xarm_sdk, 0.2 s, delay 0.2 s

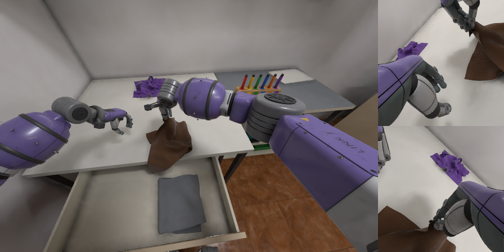R 597 116 895, 0 0 -100, 92 39 0, 0, tips 15 40 124, 21 51 125, 3 48 125, -13 47 122. L 534 296 880, 0 0 -100, -93 38 0, 30, tips 15 -24 124, 24 -69 126, 6 -70 126, -10 -40 66. Base. Head 0 49. Camera 159 0 1327, 66 0 -75, 0 -100 0
right.set_servo_cartesian([597.4, 116.2, 895.0, -179.8, -0.1, 113.2])
right.set_gripper_position(0)
right.move_thumb(15.3, 40.3, 123.7)
right.move_index(21.5, 50.7, 125.5)
right.move_middle(2.9, 47.6, 124.9)
right.move_ring(-12.7, 46.9, 121.8)
left.set_servo_cartesian([533.8, 296.1, 879.5, -179.9, 0.0, -112.2])
left.set_gripper_position(270)
left.move_thumb(15.0, -24.0, 124.3)
left.move_index(23.8, -69.4, 125.5)
left.move_middle(6.1, -69.6, 125.7)
left.move_ring(-9.8, -39.9, 65.7)
base.move(0.0, 0.0, 0.0)
head.move(0.1, 48.7)

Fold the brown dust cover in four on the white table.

right.set_servo_cartesian([605.8, 64.1, 928.4, -180.0, 0.0, 121.4])
right.move_thumb(22.1, 82.6, 96.4)
right.move_index(18.2, 24.4, 110.2)
right.move_middle(5.8, 34.8, 117.2)
right.move_ring(-12.7, 46.8, 121.8)
left.set_servo_cartesian([544.3, 247.3, 873.1, -179.9, 0.0, -111.3])
left.set_gripper_position(269)
left.move_thumb(15.2, -23.6, 124.7)
left.move_index(23.8, -69.3, 125.5)
left.move_middle(6.0, -69.7, 125.7)
left.move_ring(-9.8, -40.1, 65.5)
base.move(-0.2, 0.2, 0.0)
